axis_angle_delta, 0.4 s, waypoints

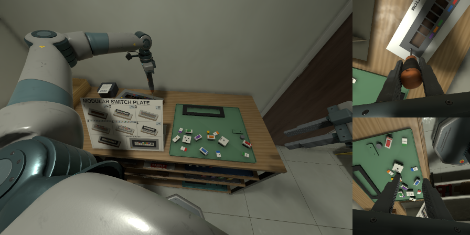R 506 -230 283, 0 43 -90, -100 0 0, 46. L 635 478 199, 0 0 -100, 67 74 0, 32. Base. Head 27 50. Camera 124 35 669, 57 29 -77, 45 -89 0

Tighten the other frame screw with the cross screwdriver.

right position: 0.0 0.1 0.0
left position: 0.0 0.0 -0.4; rotation: 0.45 -0.03 0.89 0.9; gripper: 2.3
base: 0.0 0.0 0.0
